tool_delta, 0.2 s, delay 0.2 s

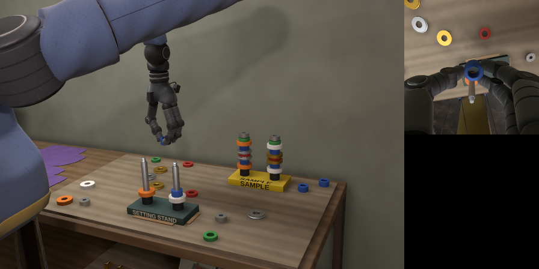R -138 384 1278, 1 100 1, 75 0 -67, 22, tips 0 -22 176, 15 24 178, -15 21 178. Base. Camera 612, -1 29 96, 100 5 0

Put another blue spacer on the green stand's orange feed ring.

R412502488500498500485t500518493i500485495m500486495 B500500500
